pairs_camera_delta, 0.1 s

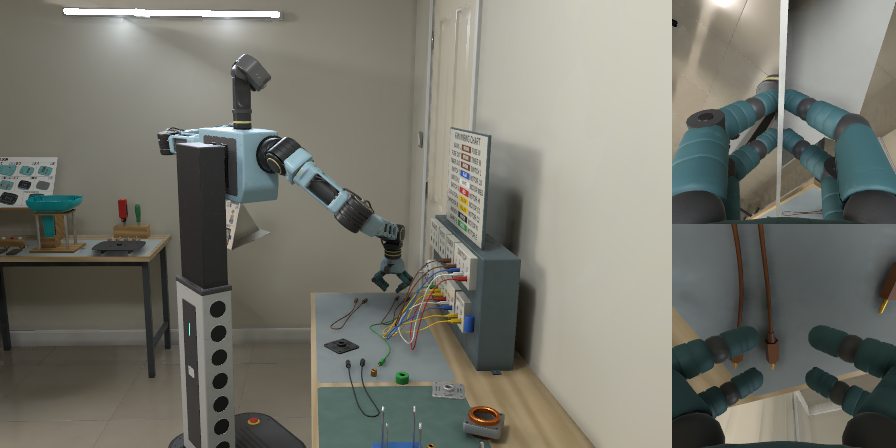R 200 243 2131, 1 96 28, -95 -8 31, 31, tips 19 -24 109, 19 23 109, -19 24 109, -19 -24 109. L -471 -187 2569, -21 98 5, 77 13 62, 0, tips 19 4 129, 19 -9 129, -19 -9 130, -19 3 129. Base. Camera 713, 1 -98 -21

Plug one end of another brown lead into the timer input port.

R: position x=+3 y=+1 z=-1 rotation rx=+0.1 ry=+0.3 rz=-0.5 grip=-1 index index_x=+0 index_y=+0 index_z=+0 middle middle_x=+0 middle_y=-1 middle_z=+0 ring ring_x=+0 ring_y=+0 ring_z=+0 | L: position x=+0 y=-1 z=+0 rotation rx=+0.0 ry=+0.0 rz=+0.1 thumb thumb_x=-1 thumb_y=-18 thumb_z=-10 index index_x=+0 index_y=+33 index_z=-25 middle middle_x=+0 middle_y=+38 middle_z=-31 ring ring_x=+1 ring_y=-34 ring_z=-27 | base forward=+0 left=+0 turn_left=+0.0
